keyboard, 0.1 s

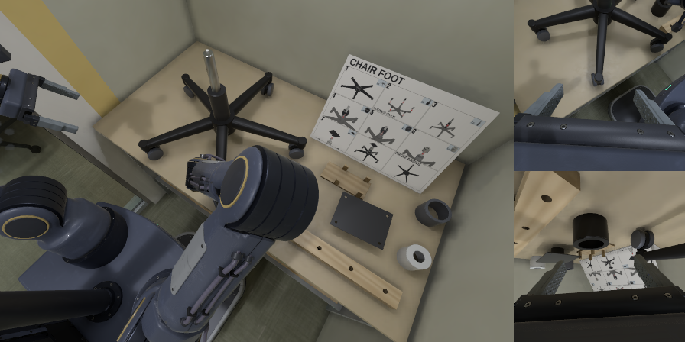R 29 625 284, 76 61 22, -27 0 96, 106. L -491 458 409, 59 79 19, 31 0 -95, 110. Base. Camera 743, -2 89 45, 100 2 0

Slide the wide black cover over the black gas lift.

R> d6 f10 s3
